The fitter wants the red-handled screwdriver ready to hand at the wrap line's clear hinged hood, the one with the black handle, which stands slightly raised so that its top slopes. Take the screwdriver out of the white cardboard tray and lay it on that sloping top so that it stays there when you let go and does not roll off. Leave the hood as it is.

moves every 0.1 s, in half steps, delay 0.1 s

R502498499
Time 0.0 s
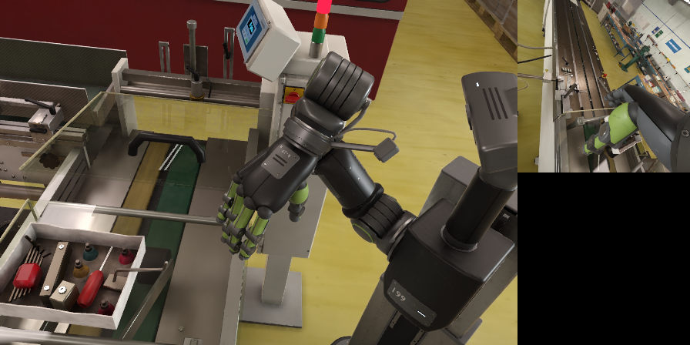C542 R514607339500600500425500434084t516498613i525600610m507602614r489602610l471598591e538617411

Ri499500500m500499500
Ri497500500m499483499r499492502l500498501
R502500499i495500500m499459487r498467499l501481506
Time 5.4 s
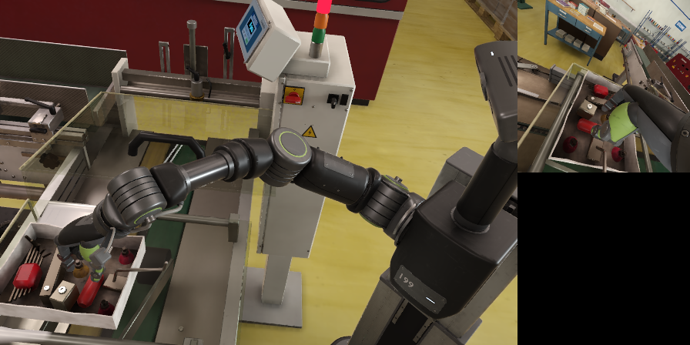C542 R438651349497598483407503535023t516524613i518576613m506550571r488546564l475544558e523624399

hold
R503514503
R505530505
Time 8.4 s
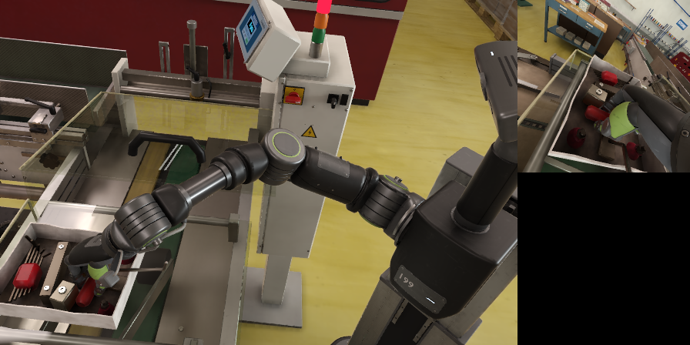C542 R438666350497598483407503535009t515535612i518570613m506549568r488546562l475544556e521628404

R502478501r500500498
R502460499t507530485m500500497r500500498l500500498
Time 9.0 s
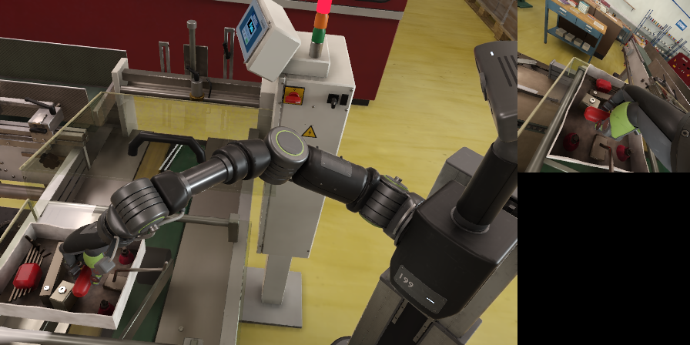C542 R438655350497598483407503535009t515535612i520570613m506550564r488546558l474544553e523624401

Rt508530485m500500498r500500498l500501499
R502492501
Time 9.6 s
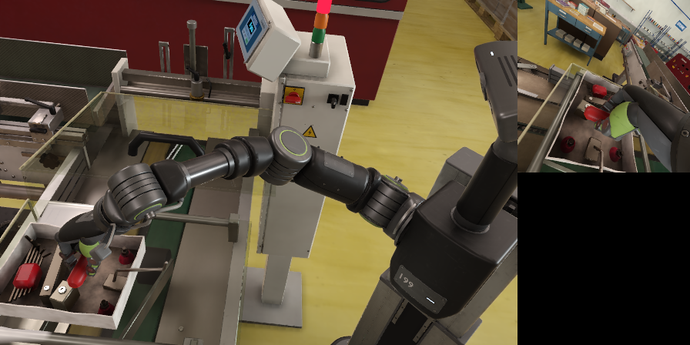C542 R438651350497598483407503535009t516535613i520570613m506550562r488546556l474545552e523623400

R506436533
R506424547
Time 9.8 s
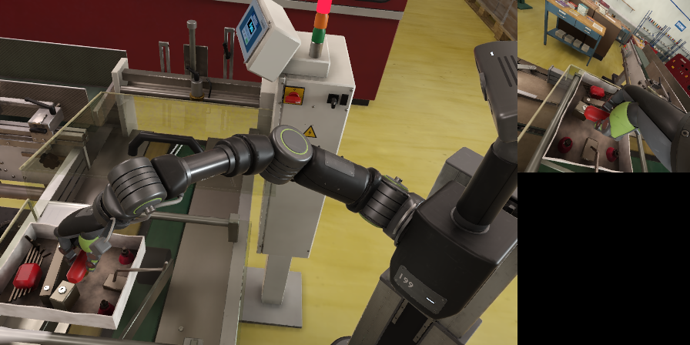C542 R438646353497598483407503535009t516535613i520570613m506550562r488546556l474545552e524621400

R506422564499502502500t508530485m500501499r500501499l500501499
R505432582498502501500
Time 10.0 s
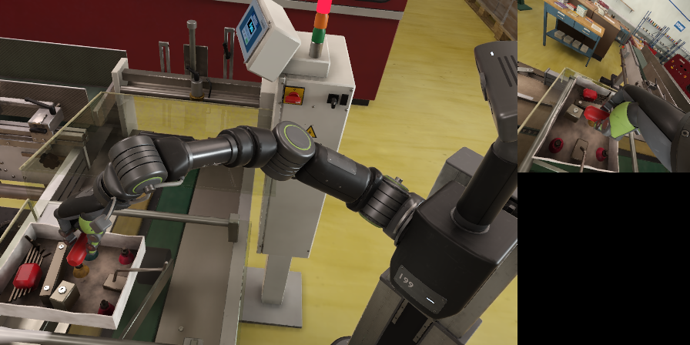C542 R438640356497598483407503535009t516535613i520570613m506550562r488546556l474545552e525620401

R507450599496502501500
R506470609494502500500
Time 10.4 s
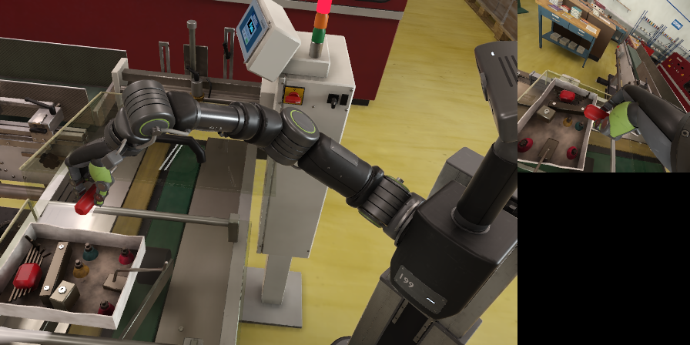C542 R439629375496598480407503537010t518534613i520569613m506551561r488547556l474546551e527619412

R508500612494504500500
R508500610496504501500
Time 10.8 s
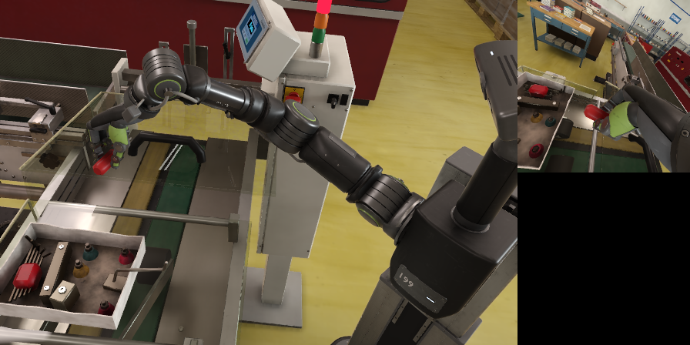C542 R439629399494597475408504539010t518534613i520569613m506551561r488547556l474546551e530624427

R505502613494502500500
R507500614494504500500
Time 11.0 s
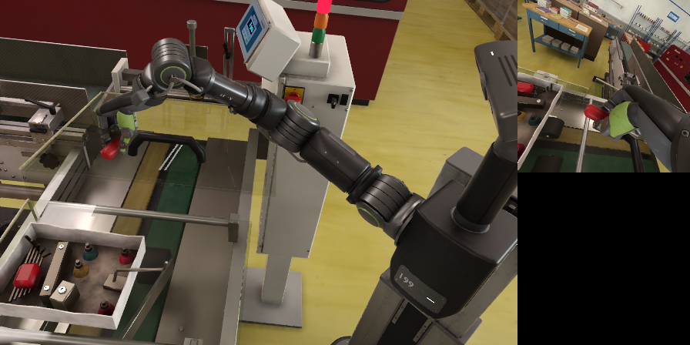C542 R440630411493596473408504539010t518534613i520569613m506551561r488547556l474546551e531628431

R508500612493504502500e504518516
R506504611
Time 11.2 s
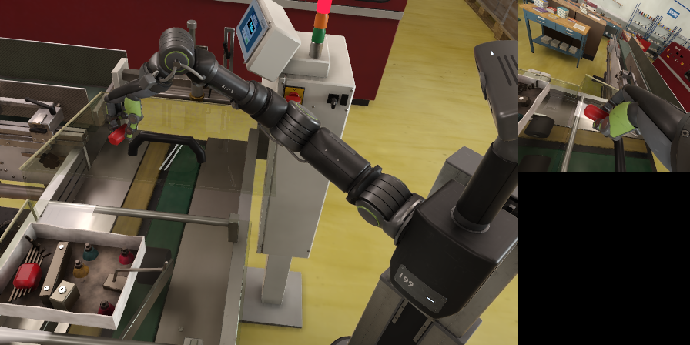C542 R440630426492595470409505540010t518534613i520569613m506551561r488547556l474546551e533631435

R506518609496502501500
R504530600
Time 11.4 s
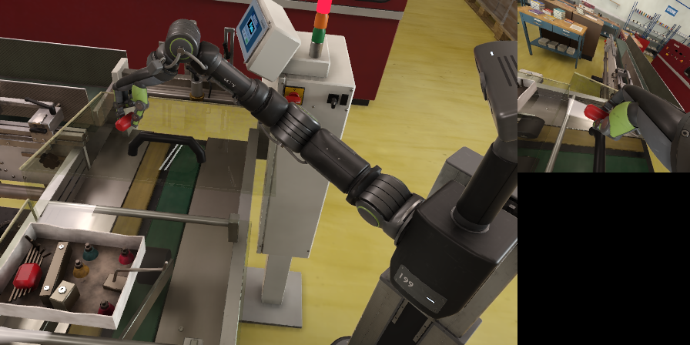C542 R441631434491594468409505541010t518534613i520569613m506551561r488547556l474546551e533631435

R503552575498502501500
R503568550
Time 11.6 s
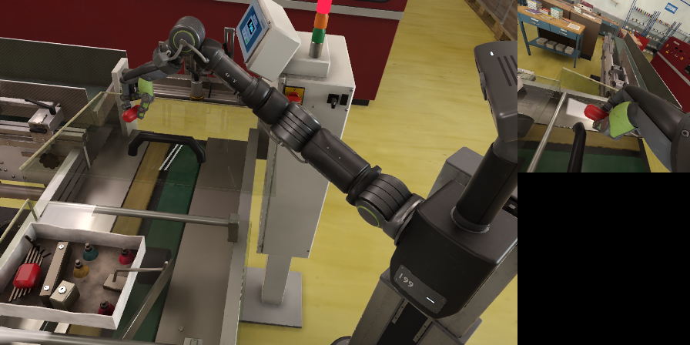C542 R441634445491594466409506541010t518534613i520569613m506551561r488547556l474546551e533631436

R502566523500502500500
R502550507
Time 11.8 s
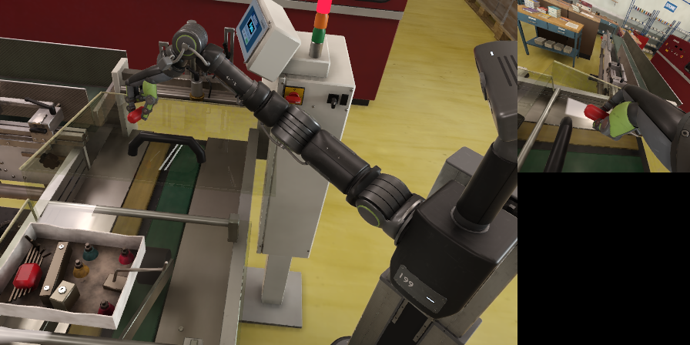C542 R441641451491593466409506541010t518534613i520569613m506551561r488547556l474546551e534636439

R503526497
hold
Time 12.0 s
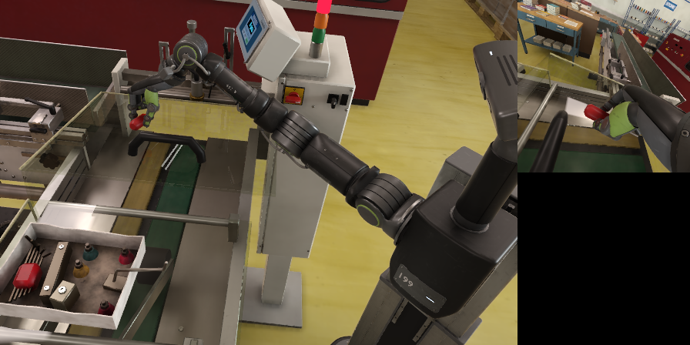C542 R441647453491594466409506542010t518534613i520569613m506551561r488547556l474546551e535642441

R503498497
hold
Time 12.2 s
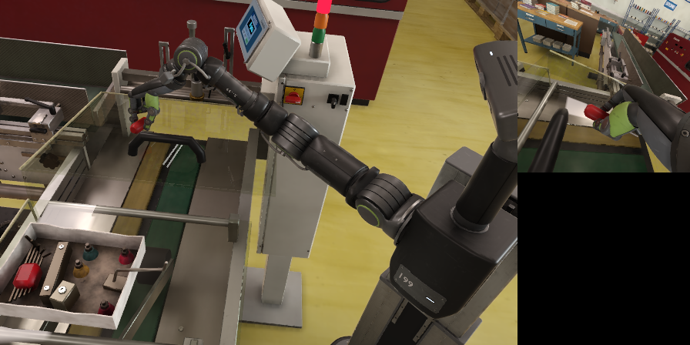C542 R441648452491594466409506542010t518534613i520569613m506551561r488547556l474546551e535642441

hold
hold
hold
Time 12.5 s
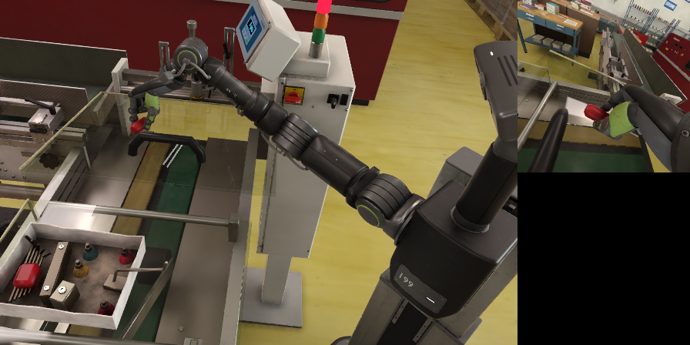C542 R441648452491594466409506542010t518534613i520569613m506551561r488547556l474546551e535642441

R501498496
hold
hold
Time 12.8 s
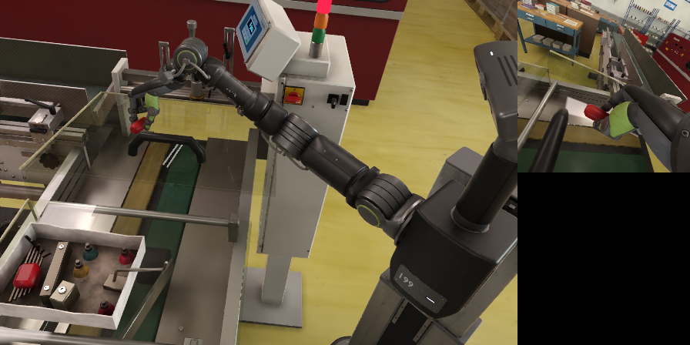C542 R441648452491594466409506542010t518534613i520569613m506551561r488547556l474546551e535642441

R503498497
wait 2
R503508497
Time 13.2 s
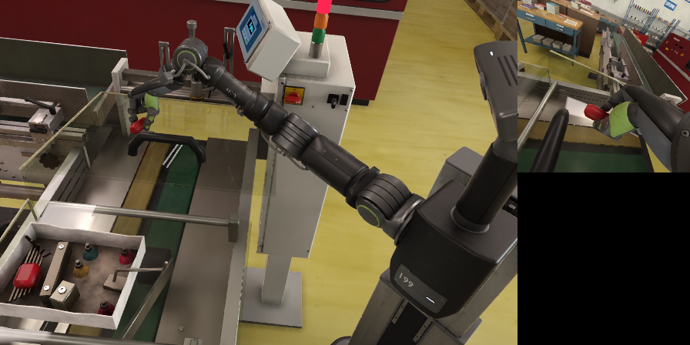C542 R441648452491594466409506542010t518534613i520569613m506551561r488547556l474546551e535642441

R503520495
R503524495
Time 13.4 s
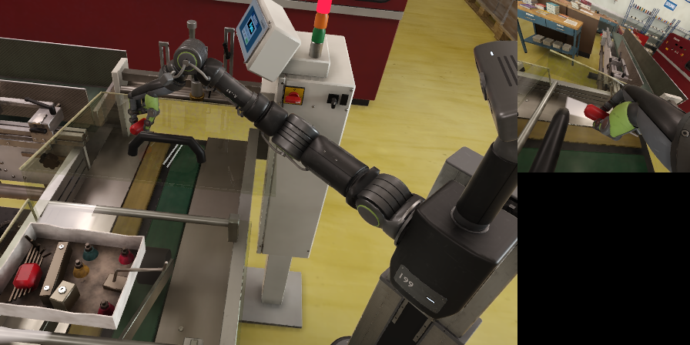C542 R441649452491594466409506542010t518534613i520569613m506551561r488547556l474546551e535643441

R503520497
R503516497
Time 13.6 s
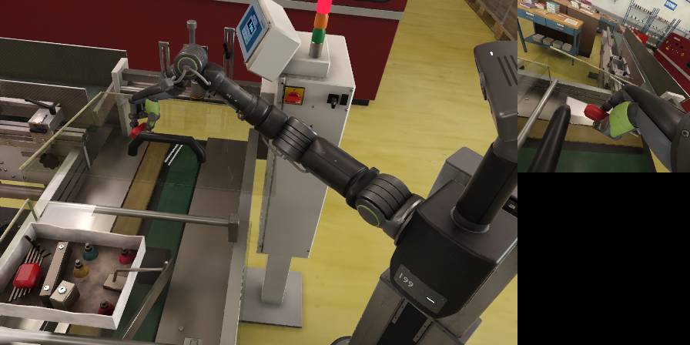C542 R441652452491594466409506542010t518534613i520569613m506551561r488547556l474546551e535645442

R503512497t504524490i502478494r500501500
R503508497t501508498i500492499r500501500
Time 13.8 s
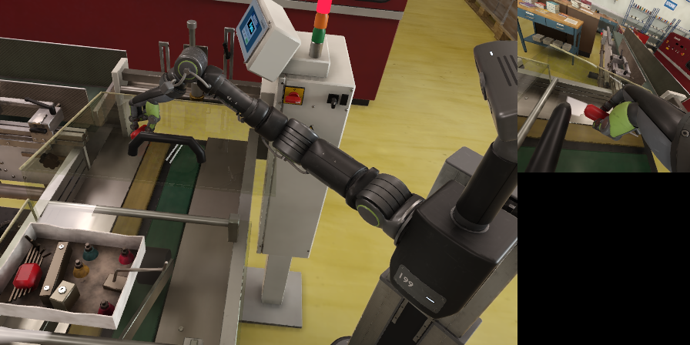C542 R441653452491594466409506542010t518534613i520569613m506551561r488547556l474546551e536647443

Rt500499500i500501500r500499500
Rt500499500r500499500
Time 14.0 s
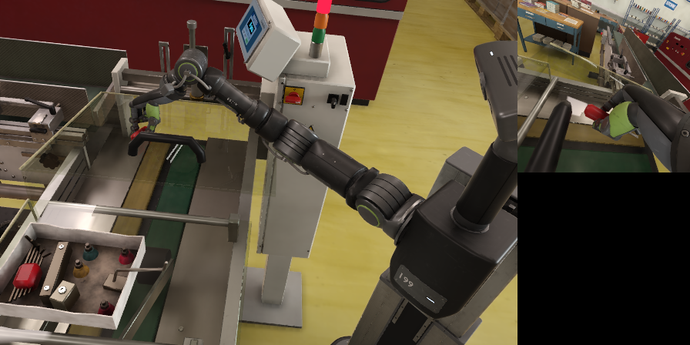C542 R441654451491594466409506542011t518534613i519570613m506551561r488548556l474546551e536648443

Rt500499499i500502500
Rt500499499i500503500
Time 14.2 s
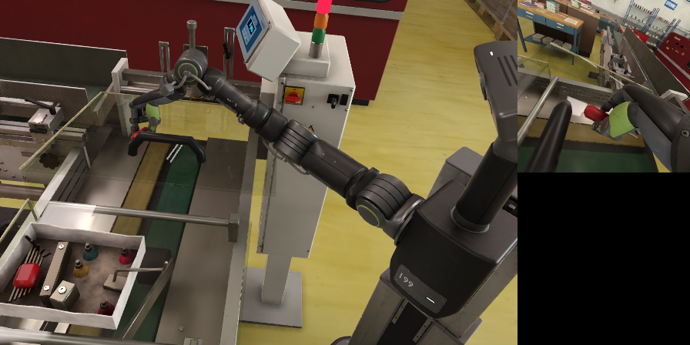C542 R441654451491594466409506542013t518531614i520570613m506551561r488547556l474546551e536648443

Rt500495499i499506500m500500502r500500501l500500501
Rt499493500i498508500m500500505r500498502
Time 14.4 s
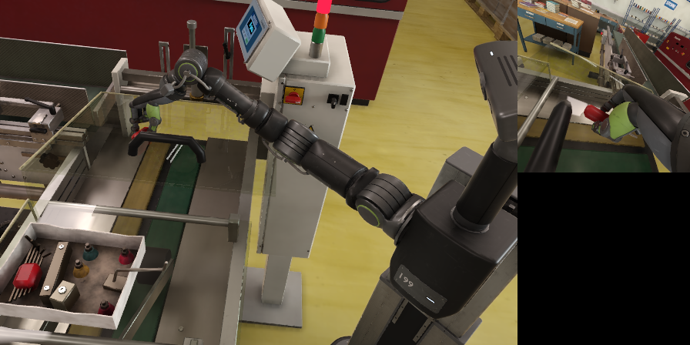C542 R441654451491594466409506542015t518530613i520571613m506551561r488547556l474546551e536648443

Ri498507500r500499505l500499504
Rt499497501i499503500m500500505r500500504l501498504
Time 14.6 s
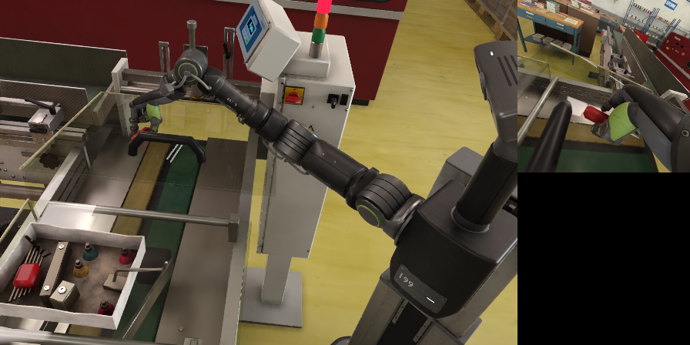C542 R441654451491594466409506542020t518526613i519575613m506551564r488546557l474546551e536648443

Rt499500500i499499500r500500503l500499505
Rt499501500r500501504
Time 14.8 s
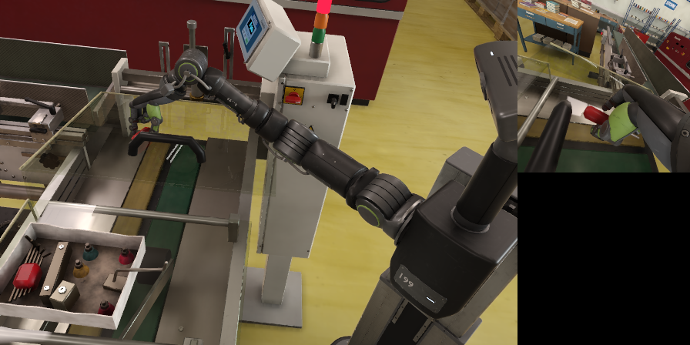C542 R441654451491594466409506542023t517524613i518577613m506551567r488546560l474544554e536648443

Rm500500502l500500503
hold
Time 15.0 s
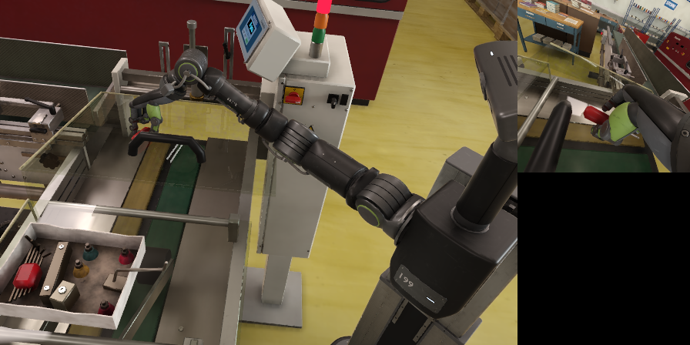C542 R441654451491594466409506542022t517525613i517576613m506551568r488546562l474544557e536648443

Rm500500502
hold
R502490499t500495500i500505500m500500502
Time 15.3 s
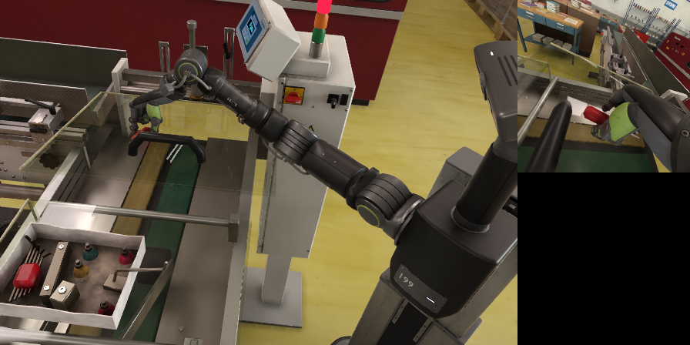C542 R441654451491594466409506542022t516525613i517575613m506550569r488547564l474544558e536648443

R502476501
R503456503t500494500i499505500
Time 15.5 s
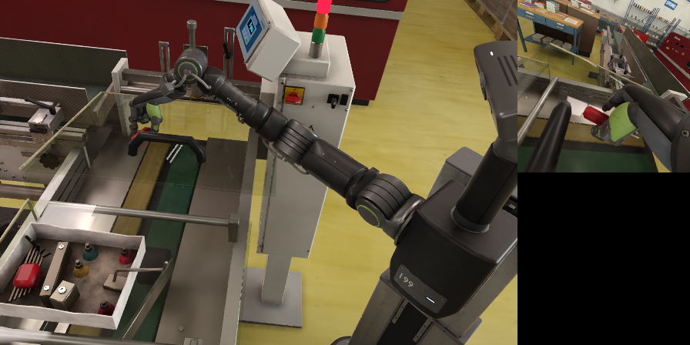C542 R441653452491594466409506542024t516523613i517578613m506550570r488547564l474544558e536648443

R507440506t500491500i499508499
R513428507t500487500i499512498
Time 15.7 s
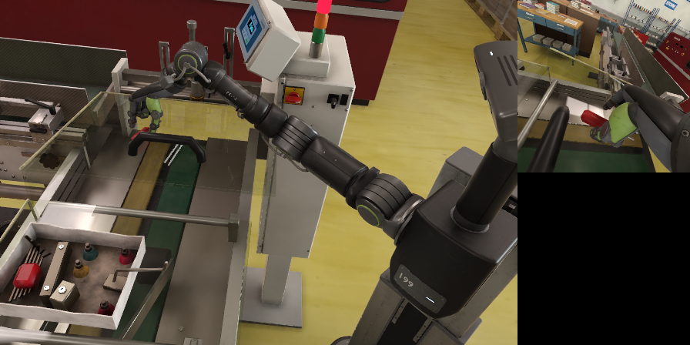C542 R441648452491594466409506542029t516520613i517580613m506550571r488547564l474544558e535644442

R520428503t500483500i500516497
R523434500t500483500i500516496e494462482
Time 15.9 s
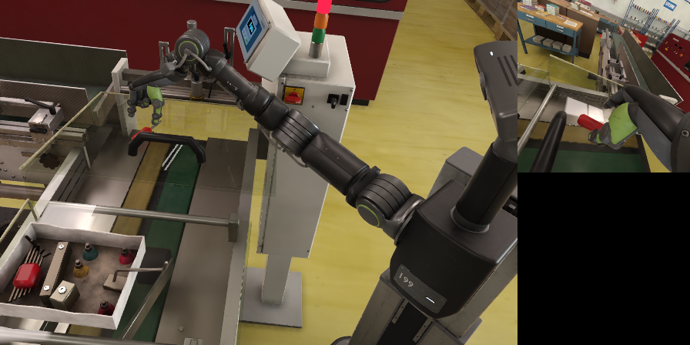C542 R442641453491594466409506542040t516512613i517586612m506550571r488547564l474544558e534639440

R521450499
R515472498
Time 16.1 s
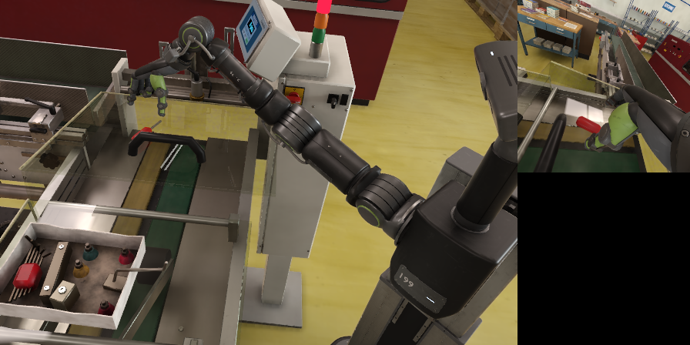C542 R445634453490593466409506542055t516502613i517595611m506550571r488547564l474544558e534634438

R509486498
hold
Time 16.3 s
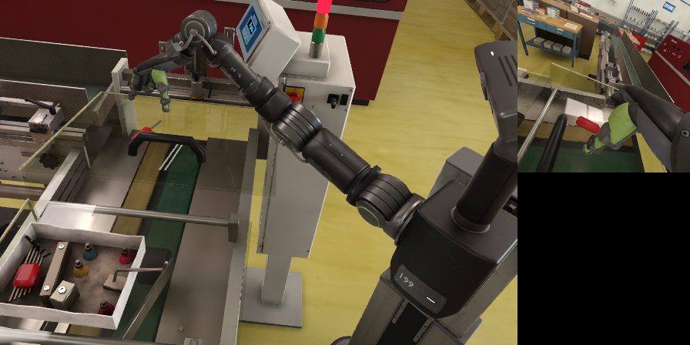C542 R446632454491594466409506542059t516498613i517596610m506550571r488547564l474544558e534633437

hold
hold
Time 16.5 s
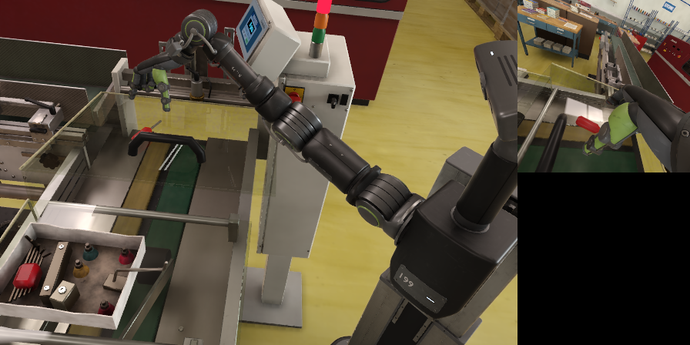C542 R446632454491594466409506542060t516498613i517596610m506550571r488547564l474544558e534632437

hold
hold
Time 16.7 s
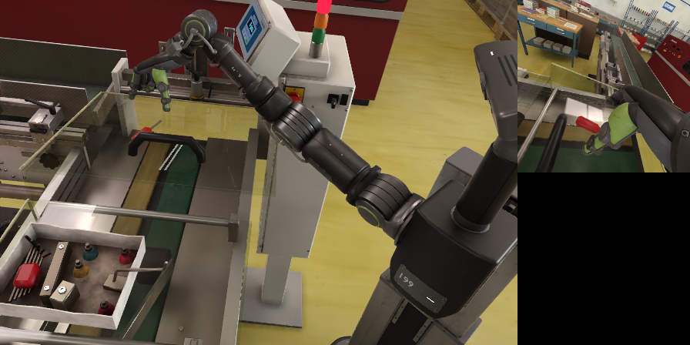C542 R446632454491594466409506542060t516498613i517597610m506550571r488547564l474544558e534632437

hold
hold
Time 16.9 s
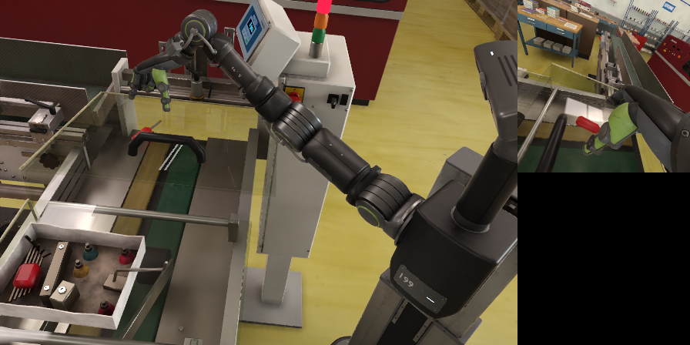C542 R446632454491594466409506542060t516498613i517597610m506550571r488547564l474544558e534632437

hold
hold
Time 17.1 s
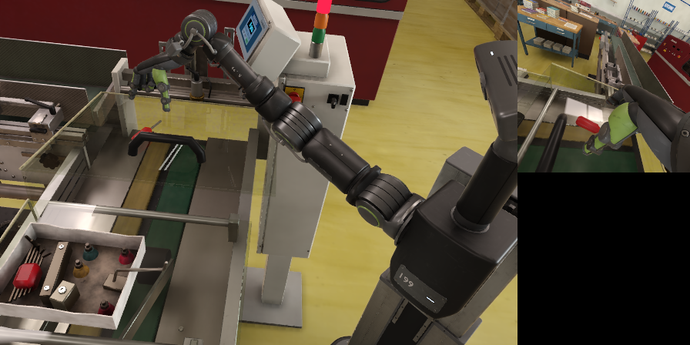C542 R446632454491594466409506542060t516498613i517597610m506550571r488547564l474544558e534632437

done
